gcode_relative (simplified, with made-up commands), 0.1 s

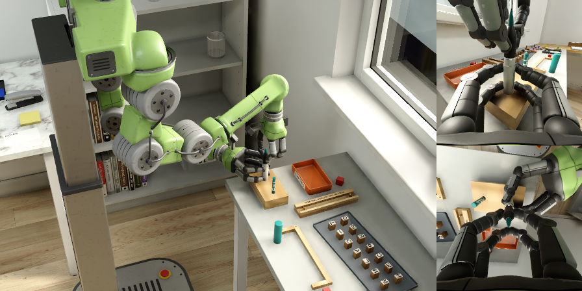R 476 -69 128, 0 0 -100, -13 99 0, 11, tips 19 -14 146, 18 13 146, -18 5 145, -18 -5 145. L 456 -69 67, 57 -82 0, -82 -57 0, 12, tips 19 14 145, 18 -14 146, -18 -15 146, -18 14 145. Base. Camera -183 -1490 1382, 25 75 -61, 95 -33 -1

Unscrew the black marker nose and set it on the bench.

T1 G91 G1 X-2.6 Y2.8 Z0.0 A0.0 B-0.1 C12.0 S0.0
T2 G91 G1 X0.0 Y0.0 Z0.0 A0.0 B0.0 C0.0 S0.4
T2 M100 (thumb) -1.0 0.1 0.1
T2 M100 (index) 1.0 0.0 0.1
T2 M100 (middle) 1.0 -0.1 -0.9
T2 M100 (ring) 2.0 0.1 -0.9
